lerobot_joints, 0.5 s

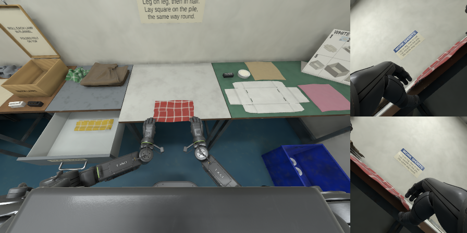R joints -9 17 -33 97 -99 -30 111, 481 -100 784, 80 8 -60, 60 6 80, 35, tips 13 15 104, 18 63 105, 3 63 105, -10 63 102, -24 65 92. L joints 13 37 -69 99 -74 -62 113, 475 124 784, 80 -3 -60, -60 2 -80, 34, tips 13 -16 105, 18 -63 105, 3 -63 106, -11 -63 103, -23 -65 92. Torso joints 730. Base. Head 0 56. Camera 123 0 1388, 56 0 -83, 0 -100 0
{"right_j1.pos": -9.1, "right_j2.pos": 17.2, "right_j3.pos": -32.7, "right_j4.pos": 97.0, "right_j5.pos": -99.0, "right_j6.pos": -29.5, "right_j7.pos": 110.7, "right_grip.pos": 43, "right_thumb_x.pos": 12.5, "right_thumb_y.pos": 15.4, "right_thumb_z.pos": 104.3, "right_index_x.pos": 18.1, "right_index_y.pos": 62.7, "right_index_z.pos": 105.4, "right_middle_x.pos": 3.0, "right_middle_y.pos": 62.8, "right_middle_z.pos": 105.2, "right_ring_x.pos": -10.5, "right_ring_y.pos": 63.2, "right_ring_z.pos": 102.4, "right_little_x.pos": -23.5, "right_little_y.pos": 65.5, "right_little_z.pos": 91.8, "left_j1.pos": 13.5, "left_j2.pos": 36.8, "left_j3.pos": -69.4, "left_j4.pos": 98.6, "left_j5.pos": -74.3, "left_j6.pos": -62.0, "left_j7.pos": 112.6, "left_grip.pos": 43, "left_thumb_x.pos": 12.9, "left_thumb_y.pos": -16.0, "left_thumb_z.pos": 104.6, "left_index_x.pos": 17.7, "left_index_y.pos": -62.9, "left_index_z.pos": 105.4, "left_middle_x.pos": 3.1, "left_middle_y.pos": -62.9, "left_middle_z.pos": 105.5, "left_ring_x.pos": -10.9, "left_ring_y.pos": -63.1, "left_ring_z.pos": 102.5, "left_little_x.pos": -23.0, "left_little_y.pos": -64.9, "left_little_z.pos": 91.8, "t1.pos": 730.4, "forward.pos": 0.0, "left.pos": 0.0, "turn_left.pos": 0.0, "pan.pos": -0.1, "tilt.pos": 56.0}

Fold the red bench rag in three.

{"right_j1.pos": -5.2, "right_j2.pos": 17.1, "right_j3.pos": -34.2, "right_j4.pos": 91.7, "right_j5.pos": -100.8, "right_j6.pos": -30.1, "right_j7.pos": 115.3, "right_grip.pos": 43, "right_thumb_x.pos": 12.7, "right_thumb_y.pos": 15.1, "right_thumb_z.pos": 104.3, "right_index_x.pos": 18.0, "right_index_y.pos": 62.8, "right_index_z.pos": 105.4, "right_middle_x.pos": 3.1, "right_middle_y.pos": 62.9, "right_middle_z.pos": 105.1, "right_ring_x.pos": -10.4, "right_ring_y.pos": 63.3, "right_ring_z.pos": 102.3, "right_little_x.pos": -23.5, "right_little_y.pos": 65.7, "right_little_z.pos": 91.8, "left_j1.pos": 15.5, "left_j2.pos": 34.5, "left_j3.pos": -68.9, "left_j4.pos": 93.0, "left_j5.pos": -74.7, "left_j6.pos": -59.7, "left_j7.pos": 115.3, "left_grip.pos": 43, "left_thumb_x.pos": 13.0, "left_thumb_y.pos": -15.9, "left_thumb_z.pos": 104.6, "left_index_x.pos": 17.6, "left_index_y.pos": -62.6, "left_index_z.pos": 105.3, "left_middle_x.pos": 3.2, "left_middle_y.pos": -62.7, "left_middle_z.pos": 105.5, "left_ring_x.pos": -10.9, "left_ring_y.pos": -63.2, "left_ring_z.pos": 102.5, "left_little_x.pos": -23.1, "left_little_y.pos": -64.6, "left_little_z.pos": 91.8, "t1.pos": 730.4, "forward.pos": 0.0, "left.pos": 0.1, "turn_left.pos": 0.0, "pan.pos": -0.3, "tilt.pos": 56.0}
